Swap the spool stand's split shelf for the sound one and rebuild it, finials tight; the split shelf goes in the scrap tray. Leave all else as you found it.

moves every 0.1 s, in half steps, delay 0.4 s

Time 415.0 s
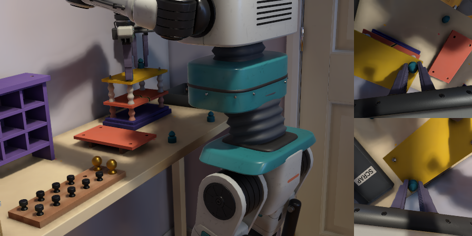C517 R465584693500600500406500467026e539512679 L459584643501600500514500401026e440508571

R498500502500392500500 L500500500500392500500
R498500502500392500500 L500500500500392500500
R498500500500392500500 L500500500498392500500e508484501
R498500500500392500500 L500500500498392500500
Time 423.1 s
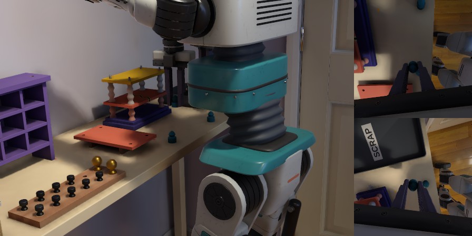C517 R527599672500600500556500417025e598518689 L498605619500600500587501451026e445505575

R504552499500512500500e490514503 L500542500500526500500
R500528500e490504503 L500526500
R498512500 L500512500
hold
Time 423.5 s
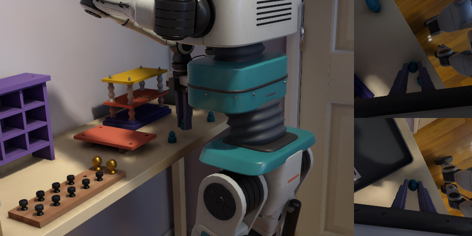C517 R533621670501600499537499407025e601526688 L504622616500600500553500415026e449516581

L498502500500500500500
hold
R500502500500498500527 L498502500500500500526
hold
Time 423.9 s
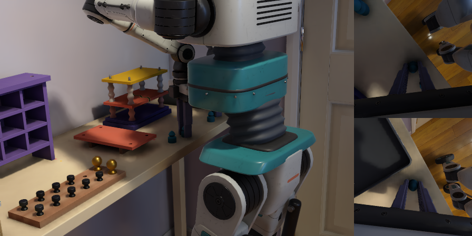C517 R534627670501600500533499406025e599528688 L504627616500600500546500411026e450520583

hold
hold
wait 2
R500496500 L500496500
R500484500 L500488500
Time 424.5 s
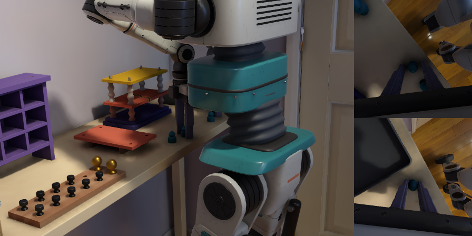C517 R534627669501600500534499406037e599528688 L504628616500600500546500411052e450520583

R498464502 L500472500500498500500
R495436503 L496438501500492500500
R491410505500508500500 L491408505500486500500
R481396509500542500500 L479392509500482500500e480432467
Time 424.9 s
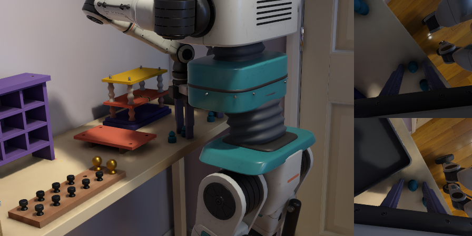C517 R534627669501600500534499406052e599528688 L504627616500600500546500411052e450520583

R470394514500580498500e487464504 L466388512500482500500e477432459
R455400522500596498500e464462509 L449394519500482500500e474444452
R439408530500598498540e448464511 L434404525500480498540e474458452
R426420536500598498540e434466511 L419418533498480498540e474472454
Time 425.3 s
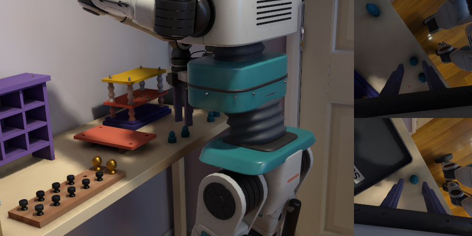C517 R532613670500600500532500405052e602524688 L503614617500600500551500414052e447512579

R418432541500598498540e424466508 L408432538500482500540e479482463
R411446544500598500540e419470505 L400448541500482500540e482492469
R405456548500598500540e413474500 L393460542500480500523e487498478
R400466551500598500540e408478493 L391468544500480500500e491504489
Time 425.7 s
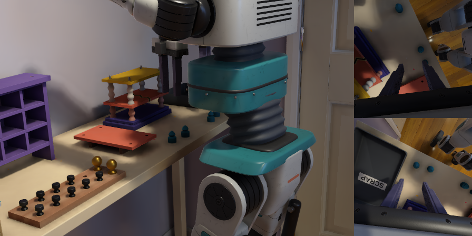C517 R523591675501600500466500406052e596516689 L492590621501600501563501423052e442499569

R400474551500596500540e407482487 L391474544500482500500e496508499
R411492546502590500528 L404492539502484502500e499514508
R424514540502580500500 L421516534502486502500e500522512
R448546529502574502500 L446546523502486502500e498530514
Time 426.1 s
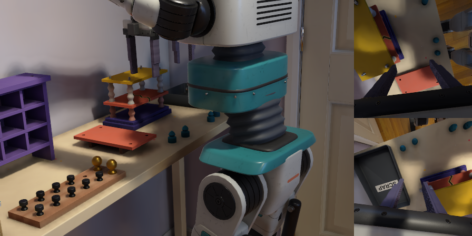C517 R503578685501600498410500455052e577510690 L470578630501600501574500433092e437497562

R471568518502566502500 L470566512502488502500e495534509
R491558509502540500500 L489556507502492502500e497526508
R500538502502514500500 L498534502
R500518500 L500516500500500500500
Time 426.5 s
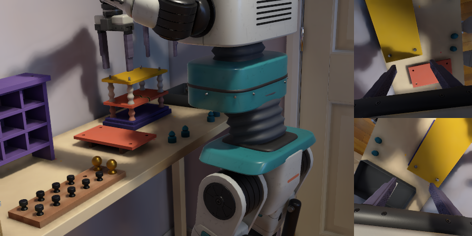C517 R483576694501600497403501522092e557508686 L449576638502600501582499443094e437501563

hold
hold
hold
hold
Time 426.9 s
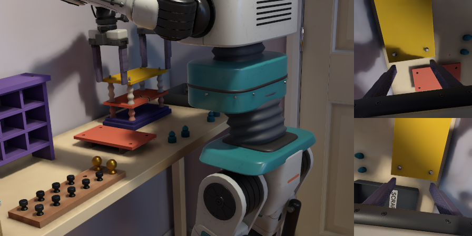C517 R479587696500600498415501553094e553513686 L445587640501600502585500448094e436507565

hold
R495500493 L505500509
R491500489500498500500 L510500515
R491502489 L510500514
L505500507
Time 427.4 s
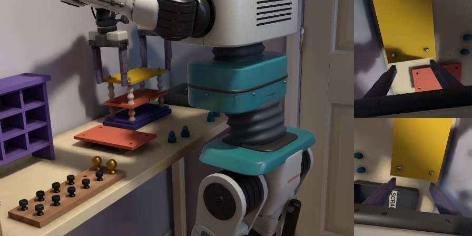C517 R479588697499600498415500552094e554513686 L445588640501600502585500448094e436507565

R495500493
R495498493 L505498507
R495488493 L505488507
R495476491 L505476505
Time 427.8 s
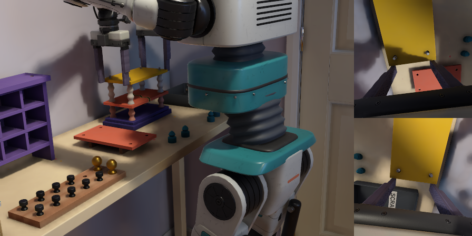C517 R478588695500600499415500552094e553513686 L446588642501600501585500448094e437508567

R495466491 L505468505
R497462492 L507462505
R504456488 L512454502
R512450484 L523450497e504466488
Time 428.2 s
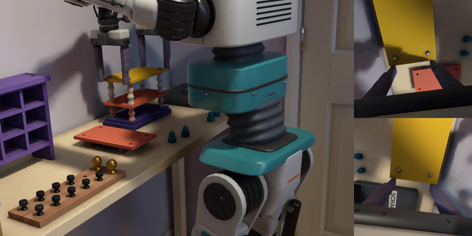C517 R478586696500600499415500552094e552512686 L445586642501600500585500448094e438507568

R528462472 L538462485
R544482462 L554480475
R552498457 L563496470502500498500
R555506455 L565506469
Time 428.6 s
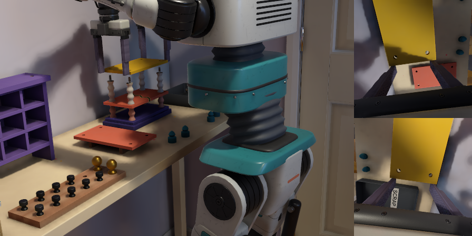C517 R479578695500600499415500552094e553509685 L447578641501600501585500448094e438504567

R557512455 L565510469e496488485
R557514455496500501500 L565512470e499486490
R555520455 L563520470
R550530458 L558530472
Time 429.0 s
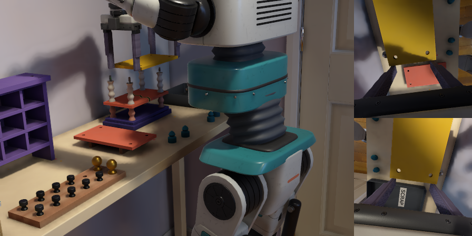C517 R490575688500600500414500552094e564506688 L457575634500600500586500448094e437498563

R543542464 L552542477
R537552469 L543552482
R526562475e518518502 L532560490e500518512
R515568482 L523566497
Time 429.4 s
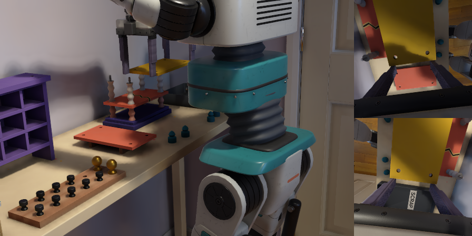C517 R503579680499600500415499552094e576507689 L470579626500600501586500448094e437496561

R506570487 L514568502
R499572490 L507570505
R497572492 L505570507
R497572492 L505570507e504532517
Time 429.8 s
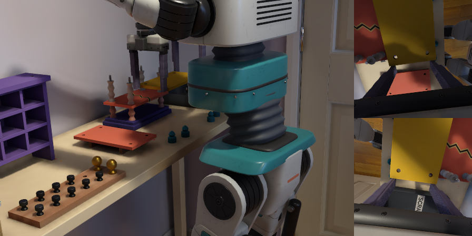C517 R510591676499600500415500552094e583512690 L478591622500600500585500448094e437499563

R497572492 L503570506
R497572492e482524502 L503568506
R497568494498500502500 L503566508
R497560494 L505560509
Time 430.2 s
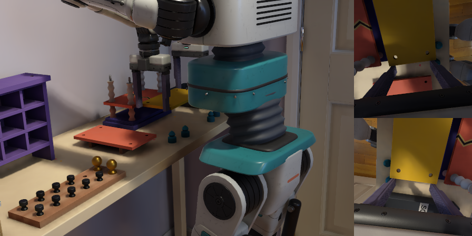C517 R511607675500600499415500552094e582518691 L478607621501600500585499448094e437508566

R497546494 L505546507
R495532491 L505530507
R495516491 L503514506
L503502506504500499500
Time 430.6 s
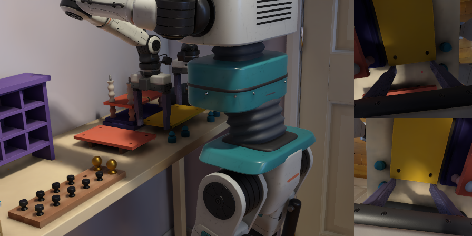C517 R511622675500600499415500552094e579523691 L478622621501600500585499448094e438516570

hold
hold
R502502502 L500502500
R505496509 L495496493
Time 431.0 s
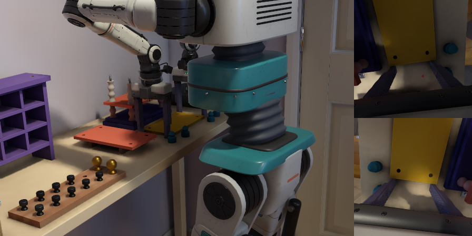C517 R511628675500600500415500552094e577527691 L478628621500600500585500448094e438520571

R507472509 L493472491
R501444504 L497442495
R500422502 L498414500e495442481
R498408500500500500460e514458498 L495396503500500500460
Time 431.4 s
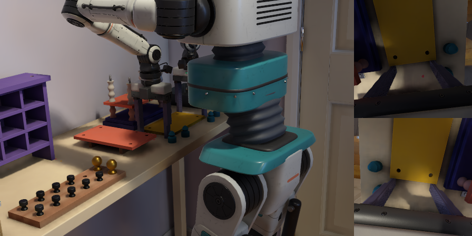C517 R511628675499600499415500552094e577527691 L478628621501600501585500448094e438520571

R494404501500500498460 L491386509498500500460
R488404502500500498460 L484388514498500500460
R481406504500500498463 L475392523
R473408506 L467396532498500502500
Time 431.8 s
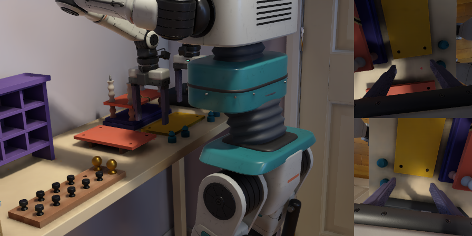C517 R512614676499600498415500552094e582523691 L477613620501600502585500448094e436512567

R462414509 L454408542498500502473e514468500
R452420512e459462492 L442422553e517476510
R438432514 L433438565e517494523
R429446515502500500500 L425458573e521508537
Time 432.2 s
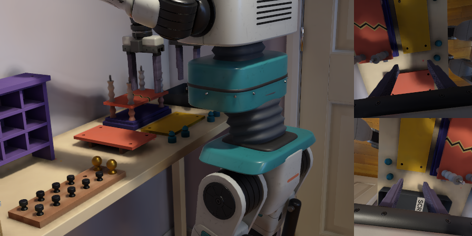C517 R508592677499600499415500552054e582514691 L473588624501600502585500448069e436500561

R434472513 L421484574e526522548
R444496512 L423504572e531530555
R456530510 L435536560
R467556508 L449564546
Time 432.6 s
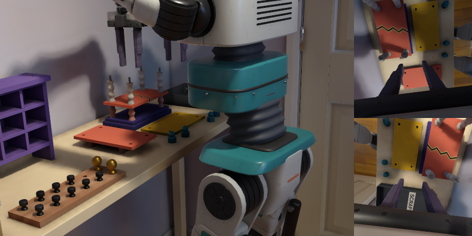C517 R496576679500600499415500552052e573506689 L459571637501600501585500448052e439496563

R479570505 L468586530499500504500
R492574503502500500500 L484592516
R498566502 L495580507
R500552500 L498558502
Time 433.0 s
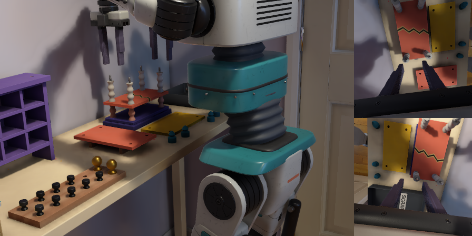C517 R485578682500600499415500552052e561505687 L444575651502600500585499448052e445503575

R500530500 L498532500
L500510500
Le500494498
hold
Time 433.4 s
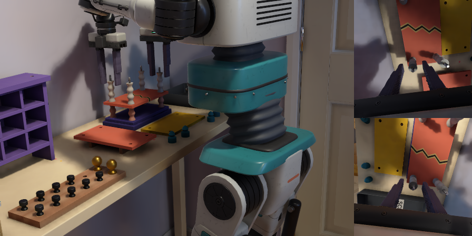C517 R483593682500600500415500552052e557512687 L441593654500600500585500448052e447515580

hold
R500500500500500500490 L500500500500500500490
R500502502500500500460 L498502500500500500460
R500502502500500500460 L498502500500500500460
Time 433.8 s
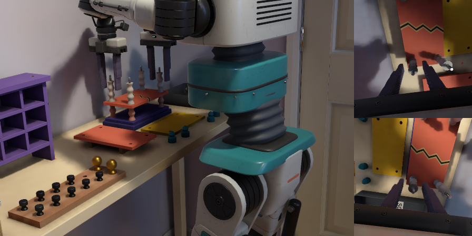C517 R483595682500600500415500552052e557514687 L441595654500600500585500448052e447516580

R500500500500500500460 L500500500500500500460
L500500500500500500460
R500500500 L500500500500500500477
hold
R500498500 L500496500
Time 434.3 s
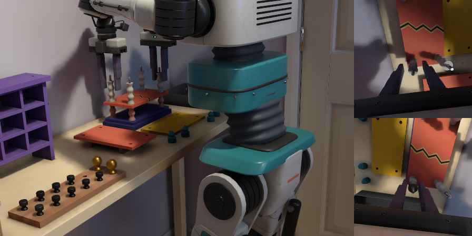C517 R483595683500600500415500552023e557514687 L441595654500600500585500448044e447516580

R500480500 L500480500
R500458500 L500460500
R500436500 L500436500
R500418500 L500418500e508454497
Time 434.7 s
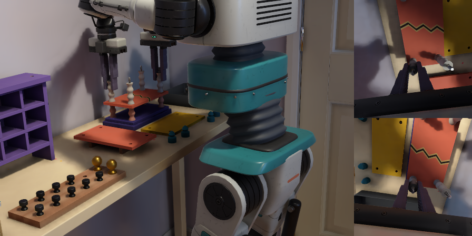C517 R483595683500600500415500552022e557514687 L441595654500600500585500448022e447516580

R500410500 L500410500
R502414498 L502412498
R508428497 L507422491
R521450497 L515436480
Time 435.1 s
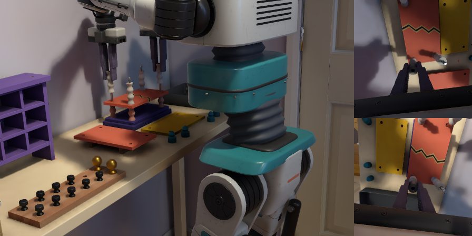C517 R483584683500600500415500552022e557511687 L441584654500600500585500448022e447512580

R539486493 L532466458
R556518489 L547500440e460468440
R572544488e569512513 L556530427e456478435
R583560487 L561552422e460492440
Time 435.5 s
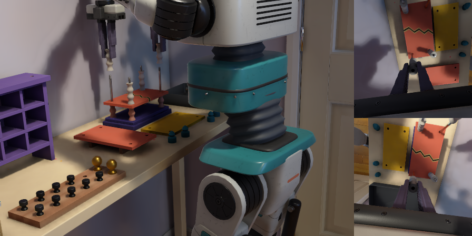C517 R484567682500600500415500552022e559503686 L442566653500600500585500448022e449503578

R583570487 L556572427e466508455
R576580488 L549590436e472520470
R564588489 L537604451e480532487
R554594491 L527608463e486542500
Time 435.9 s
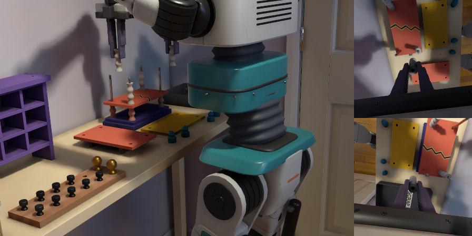C517 R498572680499600501415499552022e571504688 L453568639499600501585501448022e441496566

R541600494 L522614475e489550509
R529602496 L514614484e494552515
R517590496 L507600491e498548516
R508572499 L503580496e500544514
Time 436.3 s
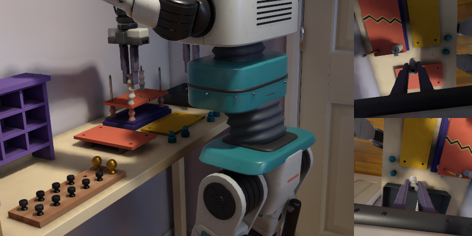C517 R514591677500600500415500552022e586511690 L462588626499600500585500448022e435499559

R502548500 L500552500e502530512
R500528500 L500528500
R500512500 L500512500
hold
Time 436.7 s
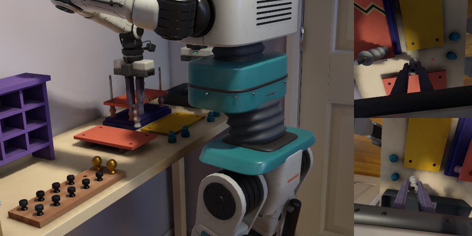C517 R519612676500600500415500552022e589519690 L465611623500600500585500448022e434511562

hold
R500502500500500500530 L500502500500500500530
hold
hold
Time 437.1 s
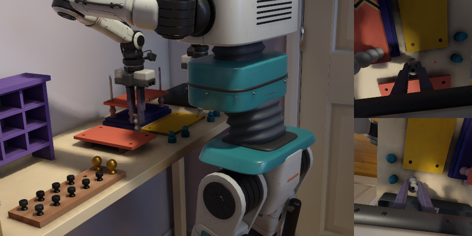C517 R519617676500600500415500552022e588522691 L465617623500600500585500448022e434515564

hold
hold
hold
R500492500 L500492500
R500482500 L500482500
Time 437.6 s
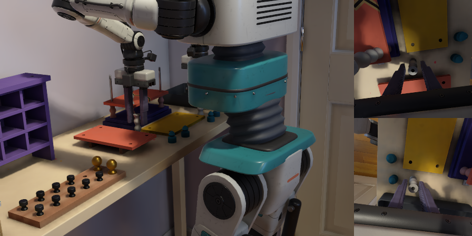C517 R520617676500600500415500552043e588522691 L465617623500600500585500448052e434515564

R500458500 L500462500
R500426500 L500438502
R492404503 L499420504e500454484
R479396507 L497410508e504450486
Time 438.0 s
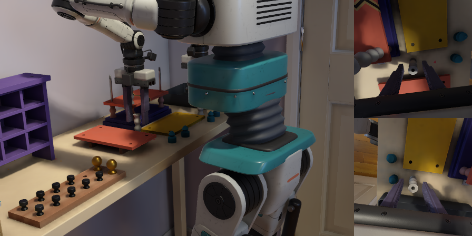C517 R520616676500600500415500552052e588522691 L465616623500600500585500448052e434515564

R460402513 L494408513e506456489
R435418519 L493410519e509460493
R414438527 L492418531e515468506
R403454531 L488428545e520478519
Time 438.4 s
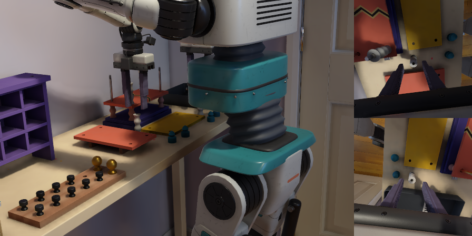C517 R518599677499600500415499552052e591517690 L465602624500600501585501448052e433508561

R399464533 L485446552e522490529
R397468532 L483472554e523500536
R397472532 L483500550
R399480533 L487528539
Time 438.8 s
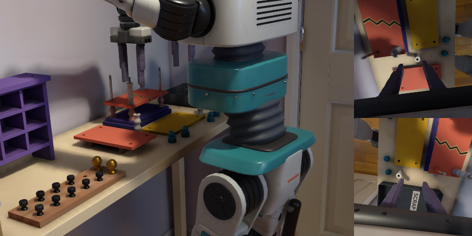C517 R502582682500600500415500552052e580509690 L463582629500600500585500448052e436499560

R409500530 L491550525
R428528522 L496564516
R453558518 L499562508
R476580513 L500548502e499520506
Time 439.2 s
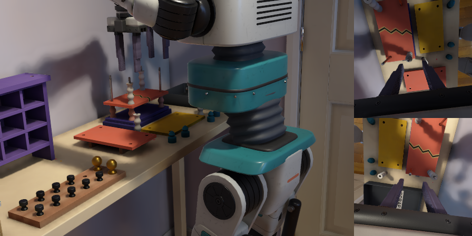C517 R480575689500600499415501552052e557506686 L460578641500600500585500448052e441499568

R491582507 L500534500e500510502
R498568502 L500522500
R500544500 L500514500
hold
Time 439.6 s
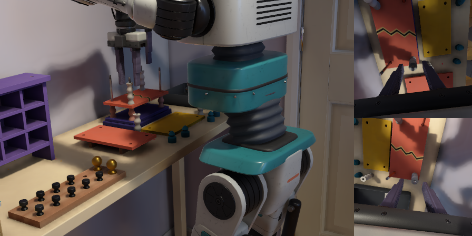C517 R466583693500600499415501552052e540511680 L459591643500600500585500448052e441507572

hold
hold
R500500502
R500500502500500500460 L500500500500500500460
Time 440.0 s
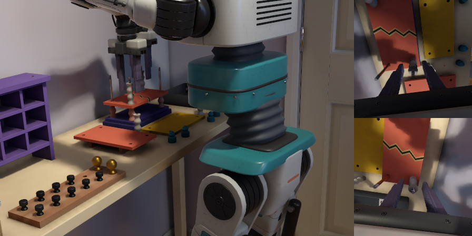C517 R465595693500600500415500552052e538518679 L459596643500600500585500448052e441509573

R500500500500500500460 L500500500500500500460
R500500498500500500460 L500500500500500500460
hold
L500500500500500500469
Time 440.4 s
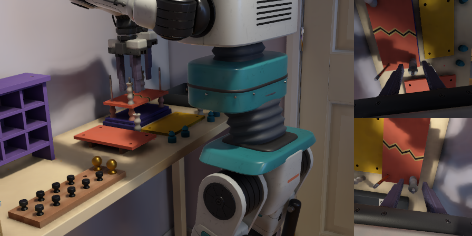C517 R465595693500600500415500552052e539518680 L459595643500600500585500448052e441509573

R500500500500500500467
hold
hold
R500498500 L500496500
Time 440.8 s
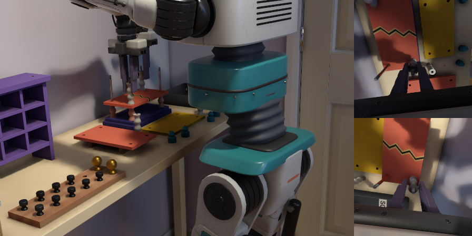C517 R465595693500600500415500552024e539518680 L459595643500600500585500448022e441509573

R500482500 L500480500
R500460500 L500460500
R500434500 L500436500
R500416500 L500418500e506458489
R500410500 L500410500e509454491
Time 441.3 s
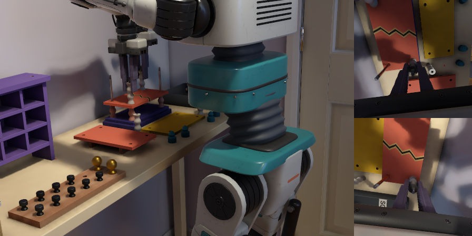C517 R465595693500600500415500552022e539518680 L459595643500600500585500448022e441509573

R502414500 L500412498e511458491
R510422497 L505428493e508466489
R525436495 L512450484e502474488
R550466491 L524486469e491482479
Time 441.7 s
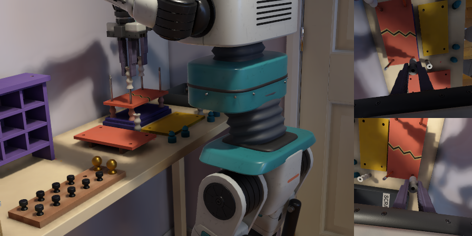C517 R465579693499600500415499552022e539512679 L459579643500600501585501448022e442502571

R575500486 L535518454e482492471
R591532484 L542544441e476500466
R597552481e598512534 L550560432e476506468
R591572482 L550572432e481510477
